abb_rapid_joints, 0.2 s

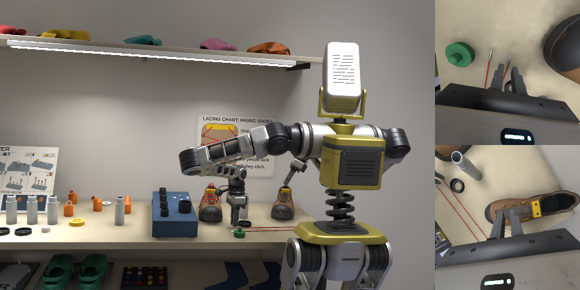R joints 50 13 -47 93 54 -93 -13, 481 13 163, 15 40 -90, 93 -36 0, 13. L joints 32 69 -62 122 59 -77 148, 309 286 26, 0 0 -100, 99 11 0, 17. Torso joints 454. Base. Camera -1270 656 554, 98 -17 -13, -17 -98 6
T_ROB_R: MoveAbsJ [50.4,13.0,-46.8,93.4,54.3,-92.8,-12.7], vmax, fine, tool0;
T_ROB_R: g_MoveTo 12.7;
T_ROB_L: MoveAbsJ [31.9,69.0,-62.0,122.2,59.3,-77.3,148.1], vmax, fine, tool0;
T_ROB_L: g_MoveTo 17.0;
Set_torso [454.1];
Set_base [0.0,0.0,0.0];

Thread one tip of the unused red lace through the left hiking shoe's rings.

T_ROB_L: MoveAbsJ [30.4,67.8,-62.7,120.3,57.3,-75.6,149.1], vmax, fine, tool0;
Set_base [-0.1,0.0,0.0];
